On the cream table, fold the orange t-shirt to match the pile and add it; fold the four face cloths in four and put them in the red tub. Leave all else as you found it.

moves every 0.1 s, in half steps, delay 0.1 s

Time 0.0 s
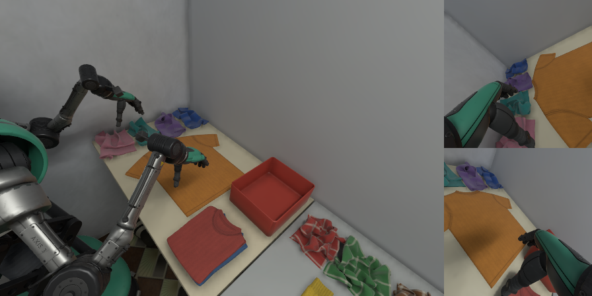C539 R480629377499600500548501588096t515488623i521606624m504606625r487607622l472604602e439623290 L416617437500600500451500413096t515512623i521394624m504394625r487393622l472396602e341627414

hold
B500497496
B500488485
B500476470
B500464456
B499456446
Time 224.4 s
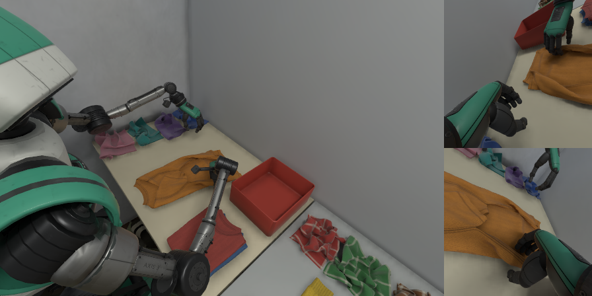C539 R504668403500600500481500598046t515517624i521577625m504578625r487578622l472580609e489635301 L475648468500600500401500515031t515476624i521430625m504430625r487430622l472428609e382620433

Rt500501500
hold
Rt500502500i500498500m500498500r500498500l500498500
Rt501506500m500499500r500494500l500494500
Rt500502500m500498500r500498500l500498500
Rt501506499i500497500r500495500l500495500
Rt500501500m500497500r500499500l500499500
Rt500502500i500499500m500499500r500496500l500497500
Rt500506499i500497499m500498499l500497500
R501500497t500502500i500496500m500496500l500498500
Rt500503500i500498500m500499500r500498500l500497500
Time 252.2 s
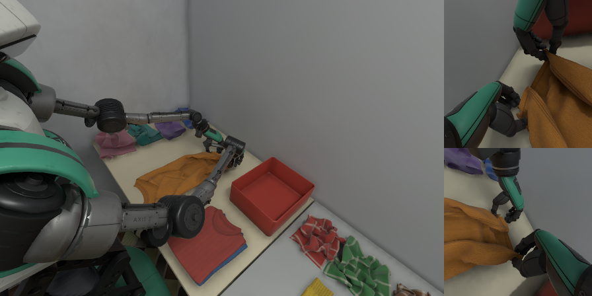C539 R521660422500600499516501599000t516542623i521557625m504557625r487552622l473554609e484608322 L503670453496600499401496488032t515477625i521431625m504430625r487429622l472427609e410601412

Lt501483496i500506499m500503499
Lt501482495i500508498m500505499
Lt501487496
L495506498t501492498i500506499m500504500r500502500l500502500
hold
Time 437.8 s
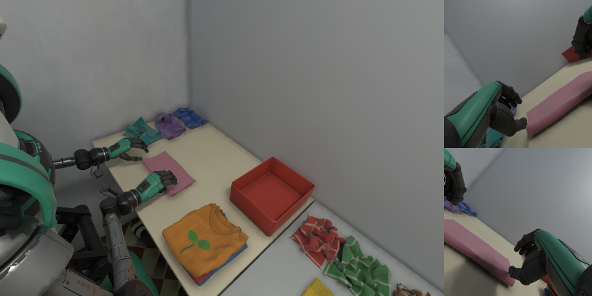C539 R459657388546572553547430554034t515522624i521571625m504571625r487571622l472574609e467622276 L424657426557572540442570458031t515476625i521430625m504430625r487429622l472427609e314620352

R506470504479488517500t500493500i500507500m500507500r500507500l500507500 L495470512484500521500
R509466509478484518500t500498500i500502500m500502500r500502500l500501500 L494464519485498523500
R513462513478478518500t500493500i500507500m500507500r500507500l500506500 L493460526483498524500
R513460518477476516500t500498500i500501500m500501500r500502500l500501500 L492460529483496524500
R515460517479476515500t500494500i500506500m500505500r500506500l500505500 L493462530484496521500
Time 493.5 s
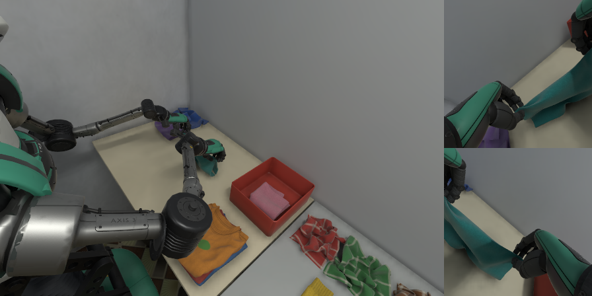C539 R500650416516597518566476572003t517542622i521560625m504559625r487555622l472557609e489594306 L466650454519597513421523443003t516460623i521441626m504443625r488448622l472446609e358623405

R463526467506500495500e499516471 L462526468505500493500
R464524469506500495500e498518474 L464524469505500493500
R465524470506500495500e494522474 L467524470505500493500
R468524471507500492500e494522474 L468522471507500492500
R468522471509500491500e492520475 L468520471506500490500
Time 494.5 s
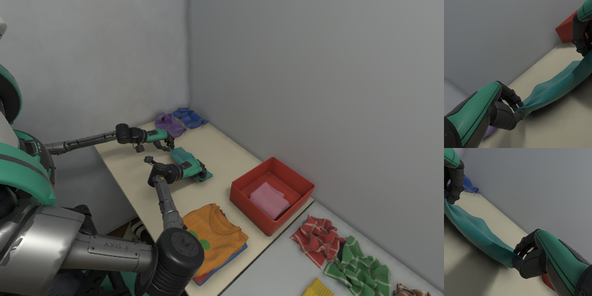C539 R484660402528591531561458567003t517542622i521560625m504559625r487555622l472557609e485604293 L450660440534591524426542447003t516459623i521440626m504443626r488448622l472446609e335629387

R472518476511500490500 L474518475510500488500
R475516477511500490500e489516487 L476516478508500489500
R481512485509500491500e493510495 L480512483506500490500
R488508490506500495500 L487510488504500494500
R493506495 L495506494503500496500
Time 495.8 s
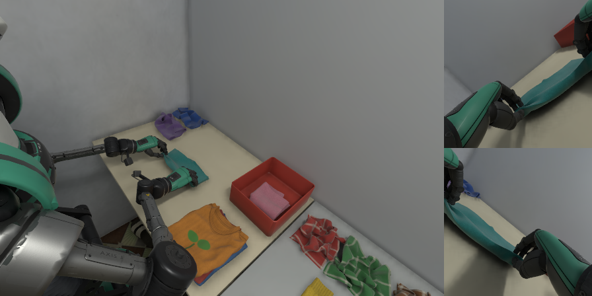C539 R479664397535585538558448563003t517542622i521560625m504560625r487555622l472557609e483608289 L444664436542585530431552450002t516459622i521440626m504442626r488448622l472446609e329629376

hold
R496498496 L496498496
R489498492498500501500 L489498492498500501500
R481498485496502502500 L481498485497500504500
R474498479496502502500 L477496480497500504500
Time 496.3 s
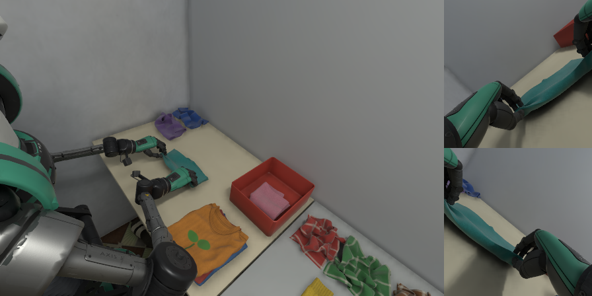C539 R477664395534586537558449563003t517542622i521560625m504560625r487555622l472557609e482608289 L442664434541586529430551450002t516459622i521440626m504442626r488448622l472446609e327628375

R471498477496500504500 L474496475496502504500
R470498475496500504500 L472498476496502506500
R472498476 L472498476
R473498478496500502500e501500493 L473498478497500504500
R473500478496500502500e502498495 L475500477497500504500
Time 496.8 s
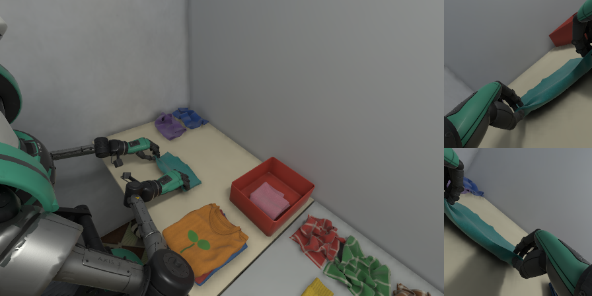C539 R470663389532588535560453565003t517542622i521560625m504560625r487555622l472557609e482609286 L435663428538588527428547449002t516459622i521440626m504442626r488448622l472446609e320626372

R473500478497500504500 L475500477497500504500
R473500478497500504500 L475500477
R476500478 L476498478499500503500
R480500483496500502500 L482500482499500503500
R487500488 L487500488
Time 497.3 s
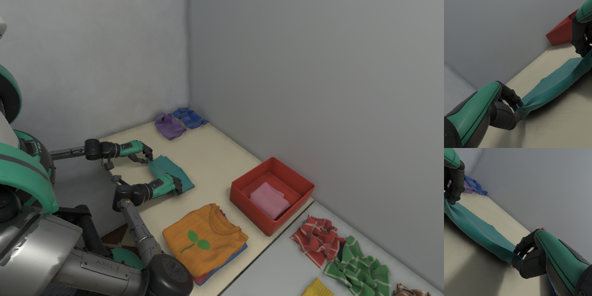C539 R463663384530590533561456566003t517542622i521560625m504559625r487555622l472557609e481610284 L429663423536590526427544448003t516459623i521440626m504442626r488448622l472446609e315623368

L496500496498500501500
R499500498 L497500499
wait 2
L500498500
R497500499 Lt501488496i499511496
L499500498t500489497m500505498
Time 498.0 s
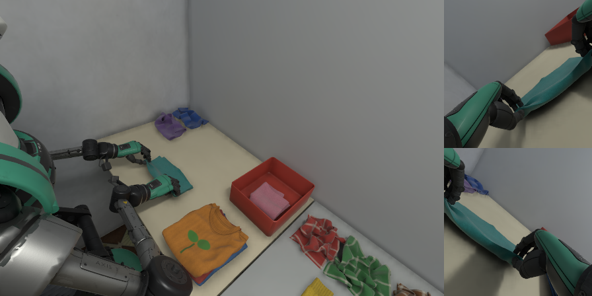C539 R463663383530590532561456566003t517542622i521560625m504559625r487555622l472557609e481610283 L428663422536590525426544448003t516459623i521440626m504442626r488448622l472446609e314622367

R496502497t500509497i500491497m500496498 L498502496t500491497i499510497m500504498
R496502496t499502499i500495498m500498499r500502500l500503500 L496502496t500498499i500506498m500502499r500497500l500496500
R493502495t499491502i500502500m500503500r500508500l500507500 L495500494t499507501i500500499m500497499r500491500l501493500
R493500495t498488502i500503500m500504500r500509500l500509500 L493500495t499510501i500498499m500495499l500493500
R493498495t498486502i500505500m500506500r500508500l500507500 L495500494t499509501r500492500l500493500
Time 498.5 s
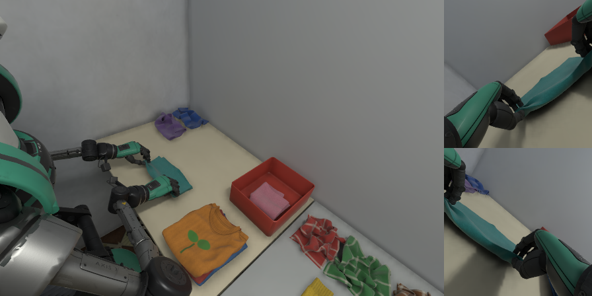C539 R461664382530590532561456566008t516538623i521561625m504561625r487560622l472561609e480611283 L428664421536590525426544448007t516463624i521440625m504441625r488442621l473441609e313622366

R495498494i500505500r500505500l500506500 L493500495t500509501i500495500m500495500r500494500l500493500
R495498494i500504500m500504500r500504500l500505500 L495498494t500505500i500496500m500496500r500495500l500494500
R495498494499500503500t501497500i500503500r500503500 L493496495t500504500i500496500m500496500r500495500l500495500
R496494496t501497500i500503500m500503500r500503500l500504500 L496494496499500503500t500503500i500496500m500496500r500496500l500496500
R496490496497498504500 L496492496497500504500l500497500
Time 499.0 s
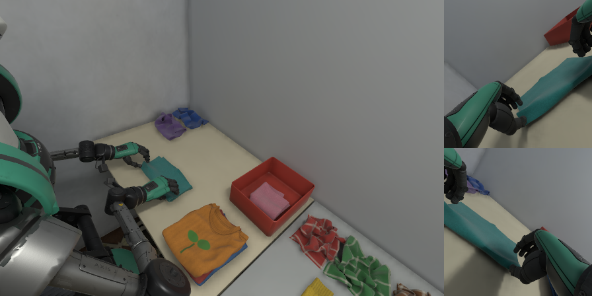C539 R460664381529590532561457566027t515526624i521567625m504568625r487568622l472570609e480611282 L426663420536590525426543448024t515473624i521434625m504434625r488433621l473432609e312621365

R494482496496498504500t500498500i500503500m500503500r500503500l501503500 L496482496496500506500t500503500i500497500m500498500r500498500l500497500
R494470496492496506500e516484501 L494470496495498507500t500502500e489492528
R496464497492496506500t500499500 L495464498494500510500m500499500r500498500l500498500e490494534
R499468498492496506500 L496468500493500508500r500499500e495496531
R500476500494496505500t500499500i500501500m500501500r500501500l500501500 L496476502495500507500e498498523
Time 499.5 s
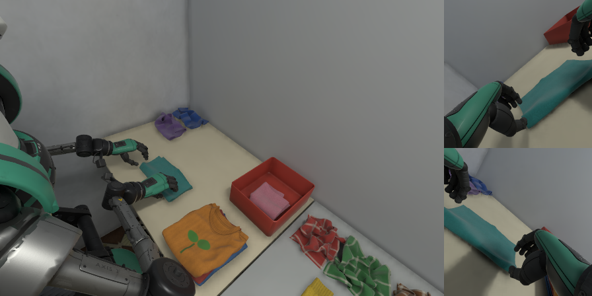C539 R459658380524593528561463570032t515523624i521571625m504571625r487571622l473573610e483607282 L424658419530593521424537446030t515476624i521430625m504431625r488430621l473428609e310619371

R499484503496494504500t500499500 L499484503
R498488505497488504500t500498500i500502500m500502500r500502500l500502500 L499488507497500504500
R498488510495482503500t500498500 L500486513497500504500
R499484512493476504500t500496500i500503500m500503500r500503500l500503500 L498480519496498506500
R499480516492472506500 L497476521496498506500
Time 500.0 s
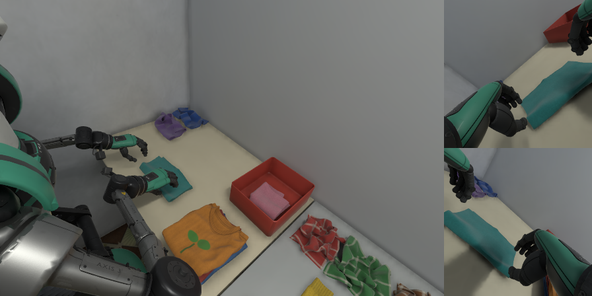C539 R458654381519595525555469577036t515521624i521573625m504573625r487573622l473575610e487603281 L424654420526595518423532445031t515476624i521430625m504431625r488430621l473427609e311619376

R498478519490468507500t500496500i500504500m500504500r500504500l500504500 L497474526495498507500
R496476520489464505500 L498474528495498507500
R497476521489462505500t500496500i500504500m500504500r500504499l500504500 L499474530495498507500
R497480521489464505500e524454513 L499474530495498507500
R497484521490464503500t500496500i500503500m501503500r500503500l500503500 L501476529496498506500
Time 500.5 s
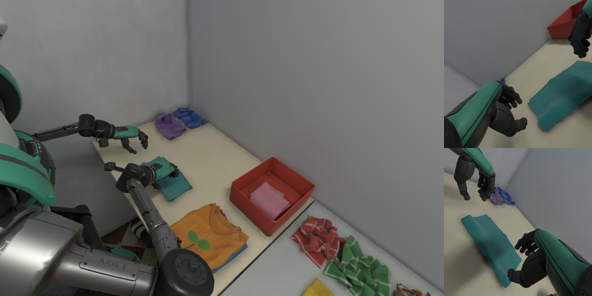C539 R457649386507598520531478593047t515516624i521578625m503578625r487578622l473580610e492594282 L423647427520597515422525442031t515476624i521430625m504431625r488430621l473427609e313619385

R497488521490466503500 L501482529496498504500
R495492522492466502500t500497500i500503500m500503500r500503500l500503500 L504486530497498504500
R495496522494468501500m500502500 L506488530497498504500
R495500522494466501500t500497500i500503500m500502500r500503500l500502500 L511488535499496503500
R495500525494466501500 L515490539497496504500
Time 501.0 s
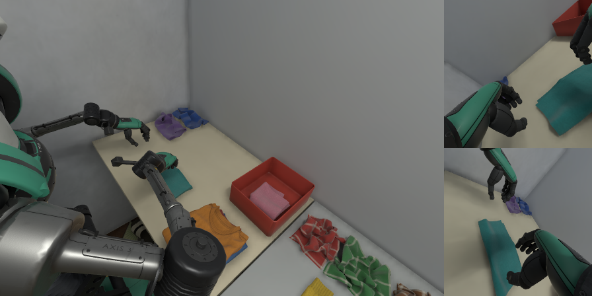C539 R455647391501599514502486599054t515512624i521582625m504582625r487582621l473585610e496585287 L424643434516598512422520440031t515476624i521430625m504431625r488430621l473427609e318619393

R494502528493464499500t500497500i500502500m500502500r500502500l500502500 L519490542
R495502530493462499500m500502500 L520490546499498503500
R495502531495460498500t500498500i500502500m500503500r500502500l500502500 L521490547498496501500
R495502531495462498500 L524490548498496501500
R495502530495464498500t501498500i500503500m500502500r500502500l500502500 L526492547498496501500
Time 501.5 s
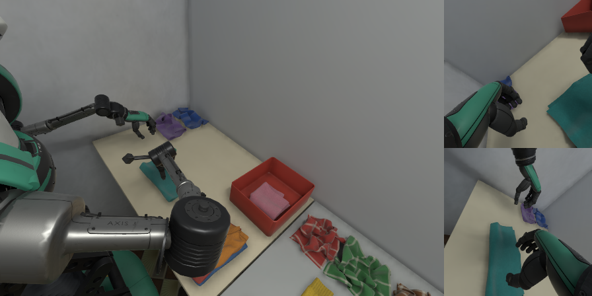C539 R454648398498600508470492595060t514509624i521584625m504585625r487585622l472587610e497576299 L429641445513599511424517438031t515476624i521430625m504431625r488430621l473427609e326620401

R495502530495464498500i500502500 L525492546499496503500
R494504528496466497500t500498500i500502500m500502500r500502500l500502499e488492544 L524492544
R493504526496470497500e487502540 L520492541498498501500
R495504521496474497500t500498500i500501500m500502500r500502500e487510531 L520494535498498501500
R495502518497476499500e487514527 L517496530
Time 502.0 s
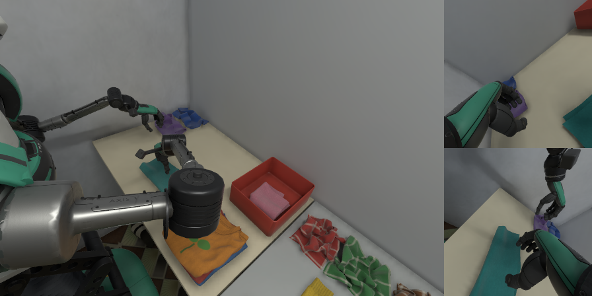C539 R452649405498600503444497583065t515507624i521587625m504587625r487587622l472590609e494575310 L435640457511599509425515436031t515476624i521430625m504431625r488430621l473427609e335619408

R496502513499482498500 L513496522500498500500
R497500508499488498500 L508498516
R497500504 L504498509
R499498503500498500500
hold
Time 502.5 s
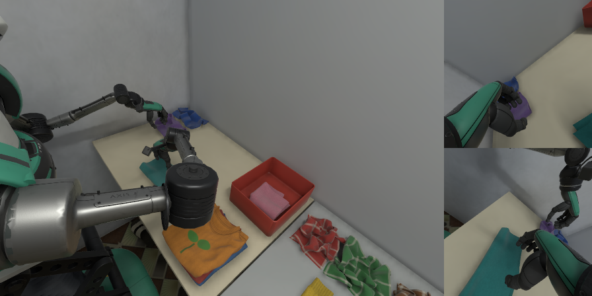C539 R452649407499600501434498575067t515506624i521587625m504588625r487589622l472590609e492576313 L437639461511599509425514435031t515476624i521430625m504431625r488430621l473427609e339619410

hold
hold
R496514502
R492528506
R487544509
R487550511
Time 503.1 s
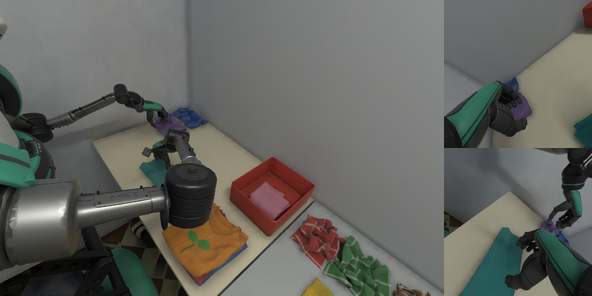C539 R451653408499600501434498575067t515506624i521587625m504588625r487589622l472590609e490579315 L438639461511599509426514435031t515476624i521430625m504431625r488430621l473427609e339619410

R490550507
R496540504
R496534502
R498530501
R500524500
